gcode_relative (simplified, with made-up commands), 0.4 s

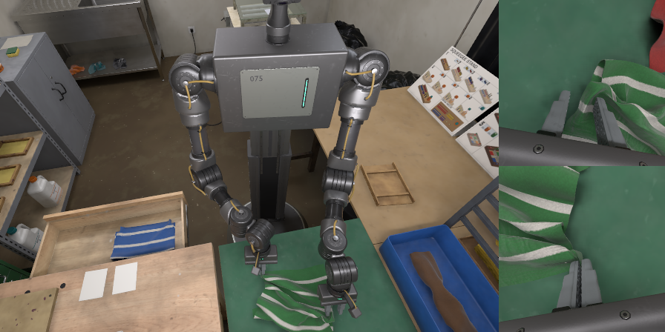R 462 -68 864, 24 0 -97, 0 -100 0, 3. L 601 165 867, 32 2 -95, 7 -100 0, 32. Base. Camera 784 -81 1864, -63 -1 -77, 2 100 -4

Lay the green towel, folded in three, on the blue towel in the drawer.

T1 G91 G1 X0.0 Y0.0 Z0.0 A0.0 B0.0 C0.0 S5.5
T2 G91 G1 X-16.1 Y1.0 Z27.7 A-0.1 B0.5 C0.4 S40.1
